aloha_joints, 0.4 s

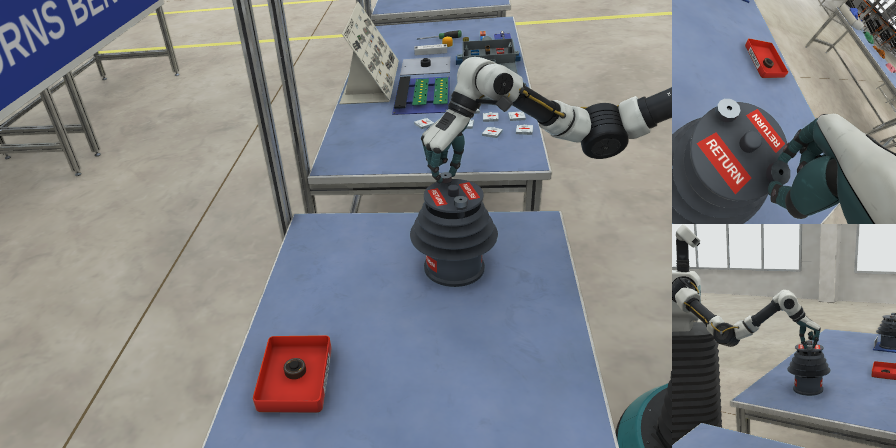R joints 47 34 81 39 -92 -13, 589 -440 226, 0 0 -100, 98 18 0, 10, tips 14 30 124, 16 65 125, 7 44 67, -9 40 59, -21 39 54. Torso joints 348. Base. Camera 1153 620 923, -22 -80 -56, -93 34 -12
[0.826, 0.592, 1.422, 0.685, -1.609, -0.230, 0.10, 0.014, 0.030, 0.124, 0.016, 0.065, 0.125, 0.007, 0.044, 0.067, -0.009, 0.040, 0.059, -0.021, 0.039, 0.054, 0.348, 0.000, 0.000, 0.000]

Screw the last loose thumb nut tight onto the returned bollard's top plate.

[0.821, 0.377, 1.447, -0.010, -1.676, 0.462, 0.00, 0.016, 0.042, 0.120, 0.017, 0.053, 0.121, 0.007, 0.044, 0.064, -0.010, 0.042, 0.056, -0.021, 0.041, 0.051, 0.348, 0.000, 0.000, 0.000]
